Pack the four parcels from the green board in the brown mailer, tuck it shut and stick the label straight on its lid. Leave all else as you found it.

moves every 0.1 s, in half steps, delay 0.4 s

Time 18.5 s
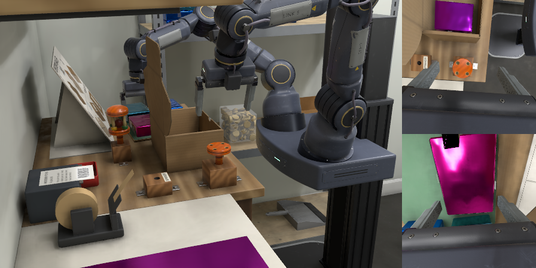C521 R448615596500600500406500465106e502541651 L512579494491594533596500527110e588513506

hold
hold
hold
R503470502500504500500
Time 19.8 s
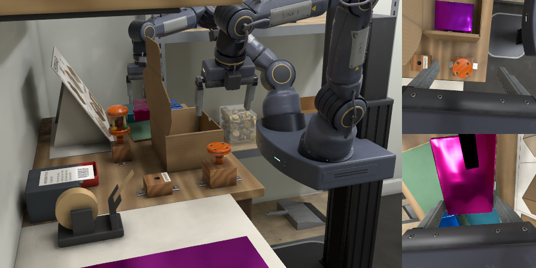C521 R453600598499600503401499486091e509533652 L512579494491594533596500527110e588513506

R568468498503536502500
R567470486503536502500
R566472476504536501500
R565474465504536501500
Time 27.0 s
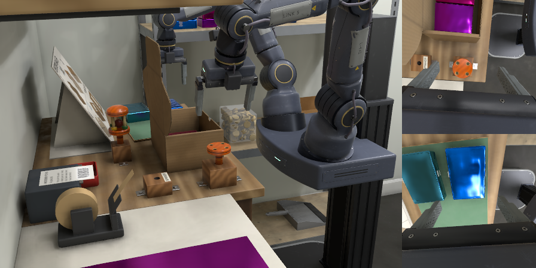C521 R469595625500600499593500536106e537514657 L512579494491594533596500527110e588513506

hold
R503500500
hold
R501498498
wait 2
R505532494e488506503
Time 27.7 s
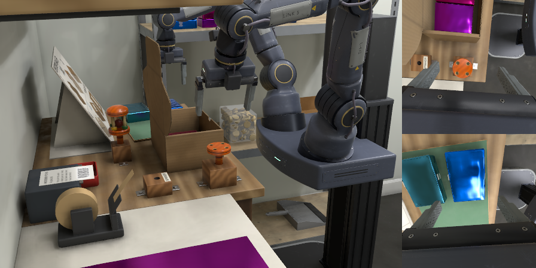C521 R468595626500600500594500533106e537515657 L512579494491594533596500527110e588513506

R504564488
R504570488
R503558492499502502500
R502550497
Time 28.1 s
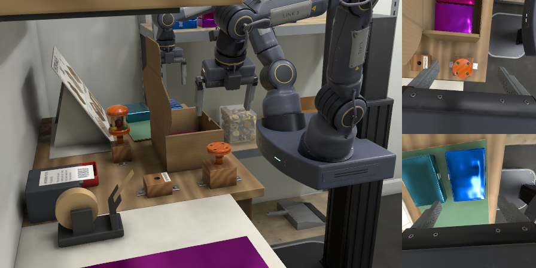C521 R468595626500600500594500533106e537515657 L512579494491594533596500527110e588513506

R503544500
R503526500
hold
hold
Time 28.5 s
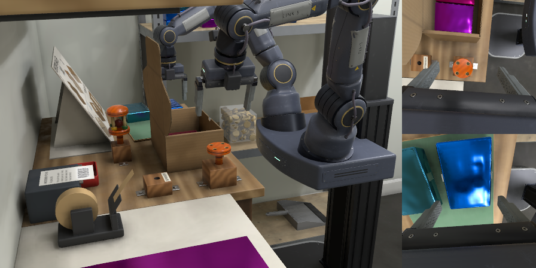C521 R469610624500600500594500533106e532517657 L512579494491594533596500527110e588513506

R502500501500500500464
R502500501
hold
hold
hold
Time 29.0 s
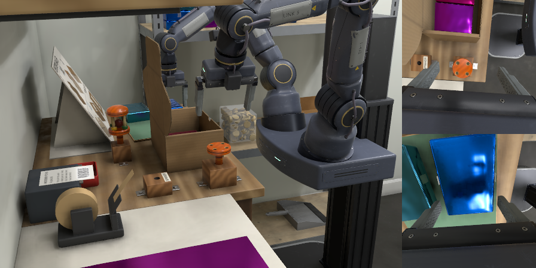C521 R469615623500600500595500533106e529518656 L512579494491594533596500527110e588513506

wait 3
R504468498502496501500
R507438493502490501500
R519428477500478500500
R531438461500468500500
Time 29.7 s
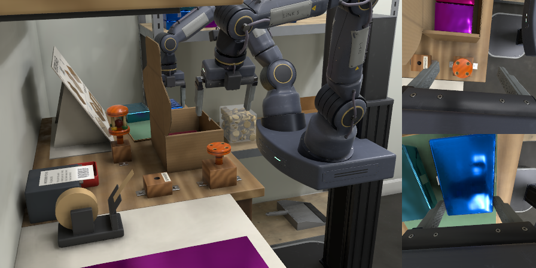C521 R469615624500600500595500533091e529518656 L512579494491594533596500527110e588513506

R541444443500464500500
R549452432500462500500
R551460426500462500500
R551468423500464500500
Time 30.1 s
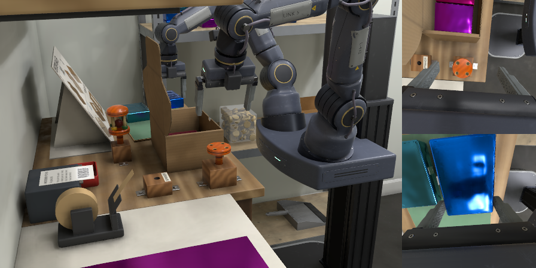C521 R471605621500600500591500541091e534516656 L512579494491594533596500527110e588513506

R549470419500464500500
R548472416500464500500
R544476416498464499500
R539478415498462499500e472508467
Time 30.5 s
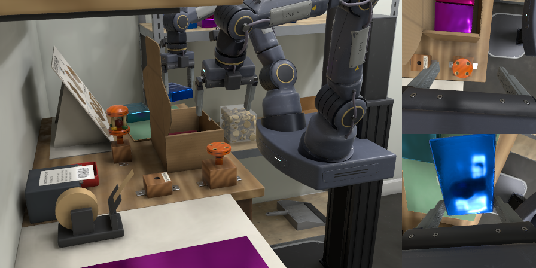C521 R480594607499600500576501564091e538513655 L512579494491594533596500527110e588513506

R535482417500464500500e466510461
R531484416500464500500
R529486412500462500500
R525490414500462500500
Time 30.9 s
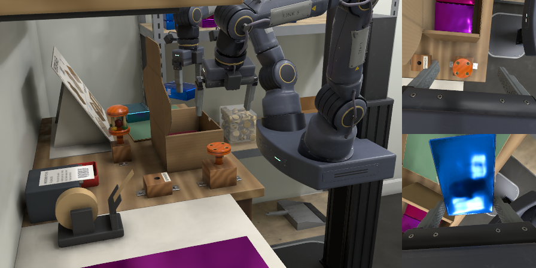C521 R490589588499600500556501583091e536513650 L512579494491594533596500527110e588513506

R518494417499464502500
R514496416497464500500
R508500417498464499500
R502502418500464500500
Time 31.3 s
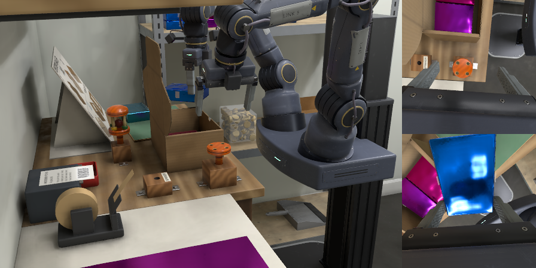C521 R496585570500600500531500595091e529515640 L512579494491594533596500527110e588513506

R500504414499464502500
R496506416499464502500
R495506428499470502500e482540430
R497506443499476502500
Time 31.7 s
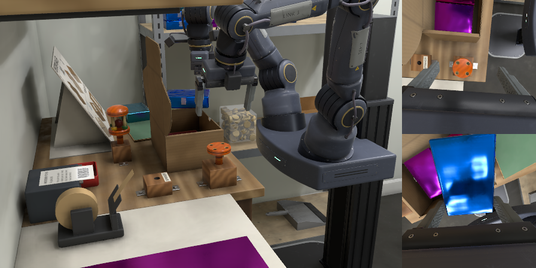C521 R499585551500600500503500600091e523520626 L512579494491594533596500527110e588513506

R498502469
R500500493500496500500
R500498503
hold
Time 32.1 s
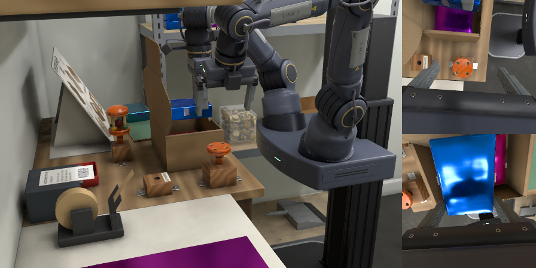C521 R498586533500600500478500597091e518528609 L512579494491594533596500527110e588513506

hold
hold
hold
R501498506
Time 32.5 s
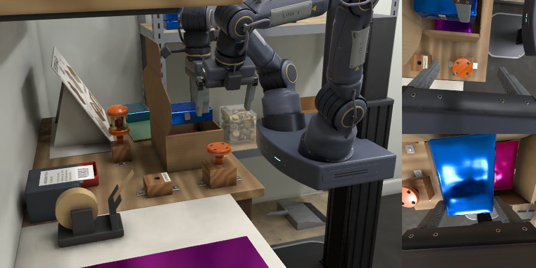C521 R498587529500600500472500596091e518530605 L512579494491594533596500527110e588513506

R501496506
hold
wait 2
R500520503499500502500
R499542504
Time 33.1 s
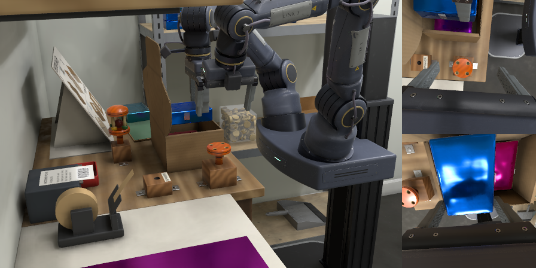C521 R497587529500600500472500596091e518530605 L512579494491594533596500527110e588513506

R499558504
R500558503
R502552501
R500544503
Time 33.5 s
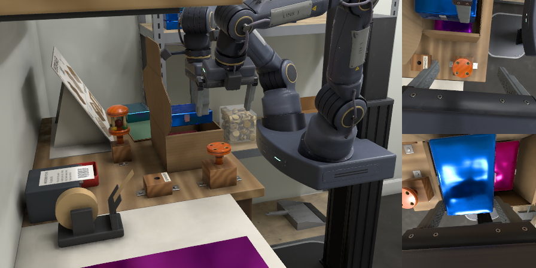C521 R497590529500600500472500596091e517530605 L512579494491594533596500527110e588513506

R502536504
R502526504500500500510
R500514503500500500504
hold
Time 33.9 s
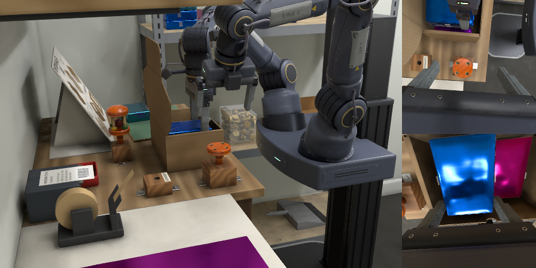C521 R497602529500600500472500596091e515532605 L512579494491594533596500527110e588513506

hold
R503498502
hold
hold
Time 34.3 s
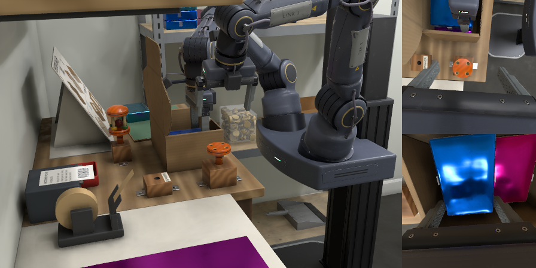C521 R497607529500600500472500596092e514534605 L512579494491594533596500527110e588513506

hold
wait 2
R500466503
R499432504500502500500
R496422522499514502500e511480523
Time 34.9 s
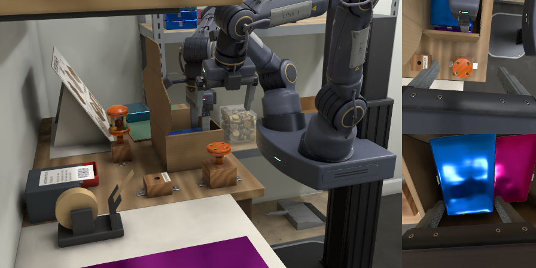C521 R497607529500600500472500596095e514534605 L512579494491594533596500527110e588513506

R490434545500526500511
R480448572500532500500
R474460590500534500500
R472472601500534500500
